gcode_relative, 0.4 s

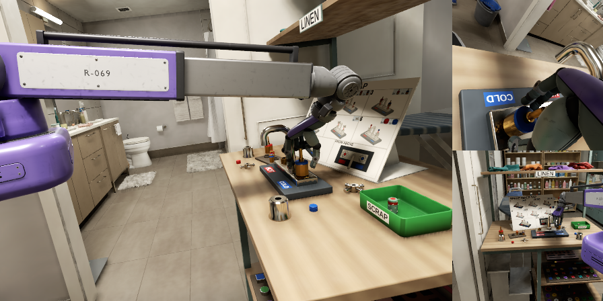R 688 -119 78, 0 -1 -100, -41 91 0, 47, tips 15 17 122, 24 78 123, 6 79 123, -8 31 74, -18 32 65. Base. Camera 180 -666 304, 45 87 -22, 87 -48 -13

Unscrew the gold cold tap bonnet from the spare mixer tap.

G91 G1 X0.0 Y-0.3 Z0.7 A0.2 B-0.4 C-46.1 S46.9
M100 (ring) -1.0 0.9 2.7
M100 (little) -0.3 0.1 5.1
